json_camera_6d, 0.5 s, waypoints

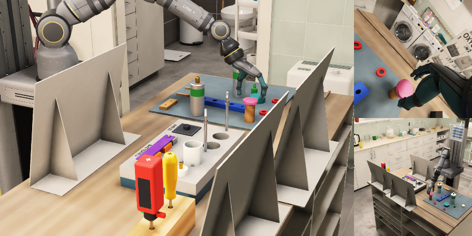R 230 -76 1675, 1 92 40, 89 17 -42, 59, tips 13 3 105, 20 75 106, 5 75 105. Base. Camera 689, -1 -92 -39
{"arm": {"position": [0.230, -0.076, 1.675], "rotation": [0.453, -0.358, 0.816, 0.892, 0.173, -0.418], "gripper": 0.059, "thumb": [0.013, 0.003, 0.105], "index": [0.020, 0.075, 0.106], "middle": [0.005, 0.075, 0.105]}, "base": [0.000, 0.000, 0.000]}

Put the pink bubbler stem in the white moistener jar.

{"arm": {"position": [0.230, -0.061, 1.680], "rotation": [0.453, -0.358, 0.817, 0.891, 0.162, -0.423], "gripper": 0.059, "thumb": [0.013, 0.004, 0.105], "index": [0.020, 0.075, 0.106], "middle": [0.005, 0.075, 0.105]}, "base": [0.000, 0.000, 0.000]}
